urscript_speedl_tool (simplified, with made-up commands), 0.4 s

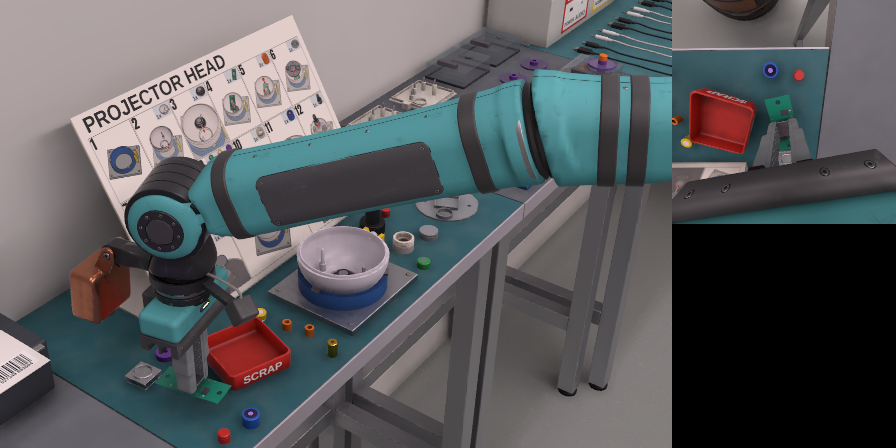R -158 756 844, 0 100 0, -41 0 -91, 15. Camera 803, 0 55 84, 100 -1 0

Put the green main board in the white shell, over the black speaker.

speedl(in_tool([0.042, -0.194, -0.056, -0.01, 0.00, 0.17]), a=5)
rq_move(255)
